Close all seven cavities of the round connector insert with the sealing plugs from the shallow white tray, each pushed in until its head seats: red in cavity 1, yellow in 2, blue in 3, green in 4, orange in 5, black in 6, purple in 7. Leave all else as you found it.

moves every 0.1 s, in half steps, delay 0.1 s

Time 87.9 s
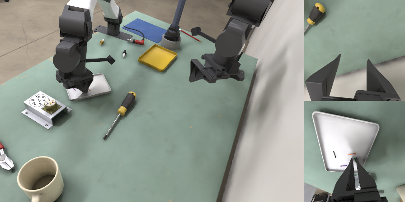C546 R458638384492600497572503431010 L555600374492599489593511535075

R499516499500500500503
R499518499500500500503
R499518499503500500495
hold
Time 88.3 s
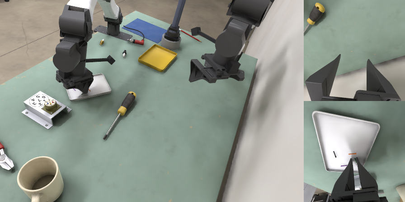C546 R458638384492600496573503431013 L555600374492599489593511535075

hold
hold
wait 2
R499518499500500500503
R499518499500500500503
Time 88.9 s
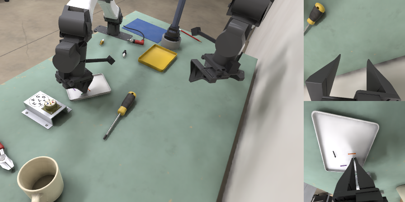C546 R458638384493600497572503431006 L555600374492599489593511534075

R497518500503500500503
R497518500503500500503
R497516500501500501503
R500518500
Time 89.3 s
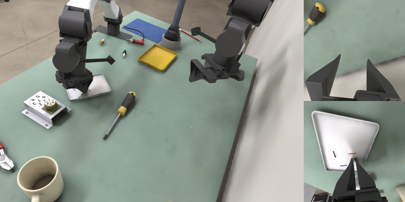C546 R458638384492600496573503431008 L555600374492599489593511534075

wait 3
R497516500503500500503
R497516500503500500503
R500516500503500500495
hold
